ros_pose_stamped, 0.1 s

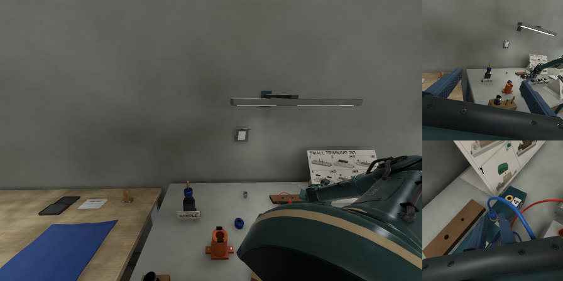R 53 -842 81, -1 -76 -65, -100 3 -1, 23. L 383 111 400, 28 -96 -7, -96 -28 -3, 110. Base. Head -51 18. Camera 88 -73 594, 60 -74 -32, -78 -63 0
right_pose: {position: {x: 0.0533, y: -0.8421, z: 0.0805}, orientation: {x: 0.631, y: -0.653, z: 0.296, w: 0.296}}
right_gripper: {position: 0.0227}
left_pose: {position: {x: 0.3827, y: 0.1106, z: 0.3995}, orientation: {x: 0.578, y: -0.448, z: 0.551, w: 0.401}}
left_gripper: {position: 0.1100}
base: {forward: 0.0000, left: 0.0000, turn_left: 0.000}
head: {pan: -0.888, tilt: 0.321}

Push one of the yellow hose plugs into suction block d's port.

right_pose: {position: {x: 0.0533, y: -0.8107, z: 0.1076}, orientation: {x: 0.616, y: -0.686, z: 0.284, w: 0.264}}
left_pose: {position: {x: 0.3826, y: 0.1109, z: 0.3993}, orientation: {x: 0.578, y: -0.448, z: 0.551, w: 0.402}}
base: {forward: 0.0000, left: -0.0001, turn_left: 0.000}
